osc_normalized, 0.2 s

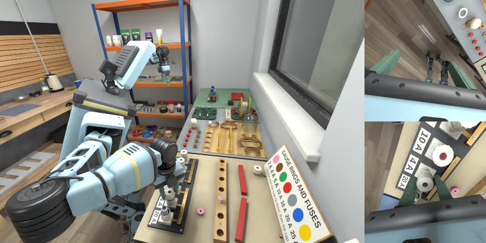R 250 -446 925, 0 0 -100, 99 12 0, 42. L 479 282 1157, 0 0 -100, 0 -100 0, 110. Base. Camera 164 -874 1461, 30 83 -47, 93 -37 -6

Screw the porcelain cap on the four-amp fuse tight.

[0.000, 0.000, 0.000, 0.001, 0.003, 0.673, 0.25, 0.000, 0.000, 0.000, 0.000, 0.000, 0.000, -1.00, 0.000, 0.000, 0.000]
